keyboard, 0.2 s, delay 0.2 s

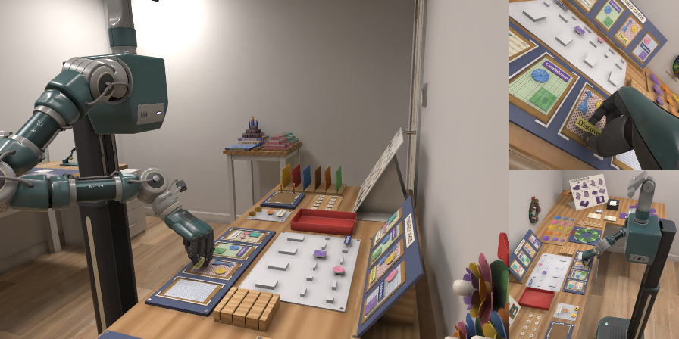R -150 404 822, 4 100 -1, 93 -4 -35, 4, tips 15 33 124, 16 60 126, 7 45 62, -10 43 56, -22 42 50. Base. Camera 420, -1 21 98, 100 4 0

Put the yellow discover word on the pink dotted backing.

> thumb -1 -8 2 index -1 7 2
